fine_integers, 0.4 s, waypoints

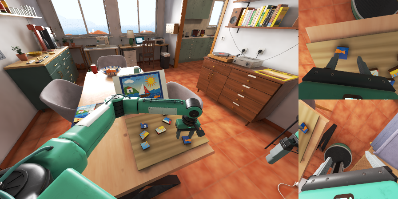R 425 -288 252, 0 0 -100, 0 -100 0, 110. L 556 12 57, 0 0 -100, -46 89 1, 59. Base. Camera 135 34 578, 74 34 -58, 41 -91 0
42485,-28770,25219,31411,-3,-42,11000,55555,1154,5689,7456,-30499,-87,5929,0,0,0

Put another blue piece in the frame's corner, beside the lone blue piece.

42472,-28713,25236,31406,-1,-23,11000,56507,-1155,5487,5828,-30854,42,5929,3,-5,0
